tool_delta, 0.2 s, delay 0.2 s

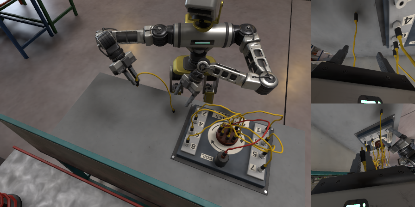R -127 661 619, 49 79 -37, 61 0 80, 15. L 91 839 645, -48 82 -31, 53 -1 -85, 84. Base. Camera 1033, -4 80 59, 100 5 0

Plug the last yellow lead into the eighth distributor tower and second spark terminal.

R471509469512501516485 L502499521 B500500500
